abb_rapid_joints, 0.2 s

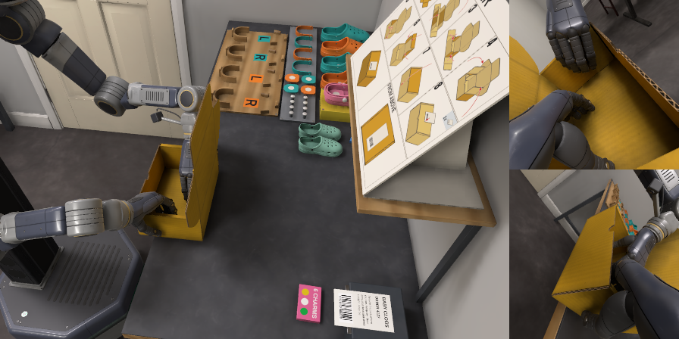R joints 19 15 -15 100 44 -87 -87, 482 -121 813, 42 4 -91, 9 99 9, 25, tips 16 27 124, 21 66 125, 4 67 125, -12 67 121, -27 65 109. L joints 6 40 -26 68 50 -87 -67, 530 29 796, 6 1 -100, -4 100 0, 85, tips 15 1 125, 20 -98 125, 2 -102 125, -13 -98 121, -28 -98 106. Torso joints 532. Base. Camera 760 -646 1618, -6 68 -73, 99 12 2
T_ROB_R: MoveAbsJ [18.8,14.6,-15.1,100.1,44.3,-86.5,-86.6], vmax, fine, tool0;
T_ROB_R: g_MoveTo 24.5;
T_ROB_R: Set_thumb [15.5,27.1,123.6];
T_ROB_R: Set_index [21.2,66.4,124.8];
T_ROB_R: Set_middle [3.8,66.9,125.1];
T_ROB_R: Set_ring [-12.4,67.2,121.2];
T_ROB_R: Set_little [-27.3,64.9,109.4];
T_ROB_L: MoveAbsJ [6.5,40.1,-26.4,68.0,50.1,-86.8,-66.8], vmax, fine, tool0;
T_ROB_L: g_MoveTo 85.4;
T_ROB_L: Set_thumb [14.9,0.5,125.1];
T_ROB_L: Set_index [20.0,-97.9,125.4];
T_ROB_L: Set_middle [2.5,-101.8,124.8];
T_ROB_L: Set_ring [-12.6,-98.0,121.4];
T_ROB_L: Set_little [-28.2,-97.8,105.8];
Set_torso [531.6];
Set_base [0.0,0.0,0.0];

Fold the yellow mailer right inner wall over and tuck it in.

T_ROB_R: MoveAbsJ [18.9,14.7,-14.8,99.7,45.4,-86.5,-86.7], vmax, fine, tool0;
T_ROB_R: g_MoveTo 8.5;
T_ROB_R: Set_thumb [16.5,45.6,118.1];
T_ROB_R: Set_index [20.6,59.3,122.9];
T_ROB_R: Set_middle [3.9,61.9,123.3];
T_ROB_R: Set_ring [-12.4,65.9,121.2];
T_ROB_R: Set_little [-27.3,63.2,109.4];
T_ROB_L: MoveAbsJ [6.2,39.8,-27.1,66.6,49.2,-86.6,-67.4], vmax, fine, tool0;
T_ROB_L: g_MoveTo 82.3;
T_ROB_L: Set_thumb [14.9,-2.0,125.5];
T_ROB_L: Set_index [20.9,-94.7,125.9];
T_ROB_L: Set_middle [4.4,-102.1,125.6];
T_ROB_L: Set_ring [-12.7,-97.9,121.2];
T_ROB_L: Set_little [-28.0,-96.9,106.0];
Set_torso [530.8];
Set_base [0.0,0.1,0.0];
